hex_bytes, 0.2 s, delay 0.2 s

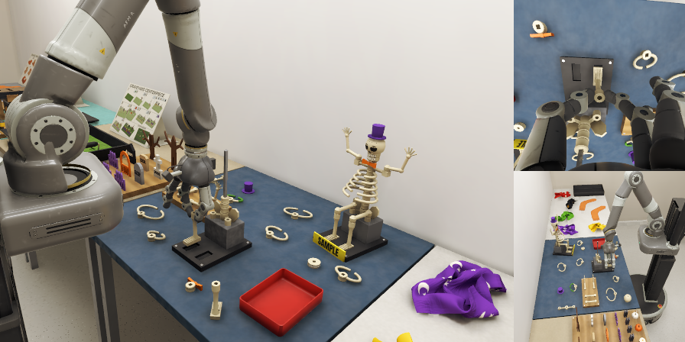R -151 512 959, -4 100 3, -70 -4 71, 13, tips 0 -19 175, 30 95 177, 0 17 178, -30 95 176. Base. Camera 636, 2 37 93, 100 -5 0

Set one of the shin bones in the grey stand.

800800800800800800FFF800800800800800800800800800800800800800800800
